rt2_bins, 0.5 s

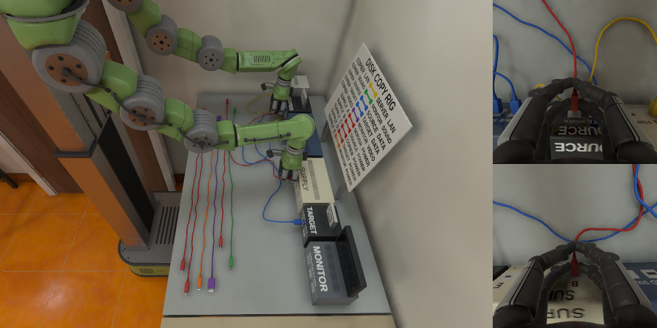R 596 -101 847, -5 0 -100, 0 100 0, 0, tips 19 -4 146, 18 5 148, -18 9 145, -18 -12 146. L 582 263 860, -12 0 -99, 0 100 0, 0, tips 18 1 146, 18 -7 148, -18 -10 146, -18 11 146. Base. Camera 420 -721 1677, 3 63 -77, 100 -1 2

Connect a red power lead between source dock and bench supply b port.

0 128 128 128 128 128 128 254 128 128 128 128 128 128 128 128 128 128 128 128 129 128 121 128 128 127 254 128 151 144 128 97 153 128 100 150 128 156 149 128 128 128
